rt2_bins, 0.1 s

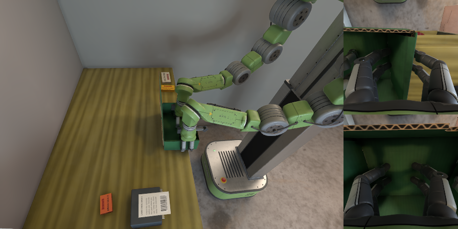R 521 -45 797, 1 1 -100, 4 100 1, 45, tips 18 -30 146, 18 31 146, -18 30 146, -18 -31 146. L 515 108 814, 0 0 -100, 4 100 0, 40, tips 18 27 145, 18 -29 146, -18 -29 146, -18 24 145. Base. Camera 679 528 1546, -13 -64 -76, -99 12 7

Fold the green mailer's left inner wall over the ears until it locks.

0 128 128 128 128 128 128 193 128 128 128 128 128 128 128 128 128 128 128 128 128 130 129 128 128 128 196 128 126 128 128 129 128 128 129 128 128 126 128 128 128 128
